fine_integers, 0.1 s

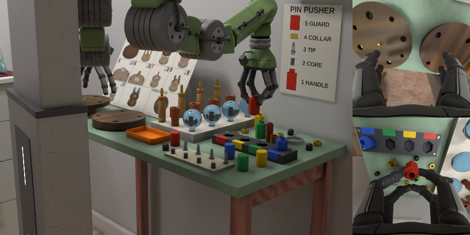R 503 -16 132, 0 -1 -100, -30 95 -1, 21, tips 18 -18 145, 18 19 145, -18 5 140, -18 -5 140. L 195 495 109, 0 0 -100, 34 -94 0, 126, tips 18 74 147, 18 -74 147, -18 -74 147, -18 74 147. Base. Camera -422 -1125 448, 49 84 -25, 86 -50 0
50280,-1629,13208,-4770,31034,-135,2083,1838,-1752,14528,1842,1931,14547,-1842,467,14027,-1842,-466,14027,19530,49496,10940,-30921,-5460,15,12610,1845,7400,14657,1842,-7409,14653,-1842,-7409,14653,-1842,7408,14653,0,0,0

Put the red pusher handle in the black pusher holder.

47294,750,11996,-4029,31122,31,583,1838,1642,12623,1842,-2796,11451,-1842,-2601,11830,-1842,2602,11830,19544,49454,10942,-30921,-5459,2,12610,1845,7401,14657,1842,-7409,14653,-1842,-7409,14653,-1842,7409,14653,0,4,1
